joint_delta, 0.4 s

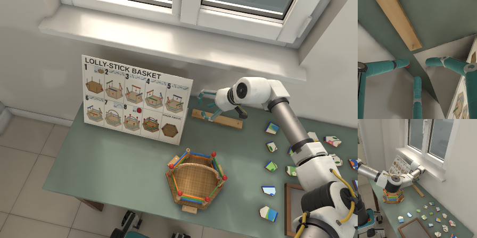R joints 63 34 -72 72 -98 61 79, 650 -34 131, 19 42 -89, -69 70 18, 34, tips 0 -24 199, 20 12 199, -20 12 199. Torso joints 413. Base. Camera 115 -76 972, 46 12 -88, 36 -93 6

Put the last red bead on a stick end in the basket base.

R484355512275516446463501t500499500i500500500m500500500
